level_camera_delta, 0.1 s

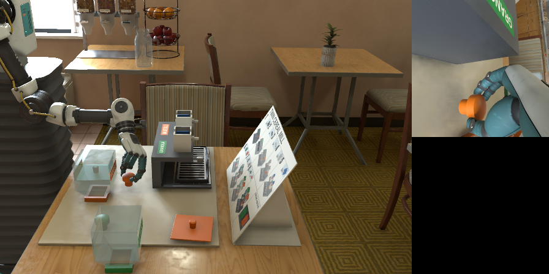R -241 691 1179, -31 88 -37, 79 2 -61, 35, tips 15 23 124, 24 73 125, 6 73 125, -10 41 57, -21 41 52. Base. Camera 1516, 1 42 91, 100 -2 0

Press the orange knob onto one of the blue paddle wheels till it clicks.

R504494493516493500485t501520495i499489498m500491498r499501499l500500499 B500500500
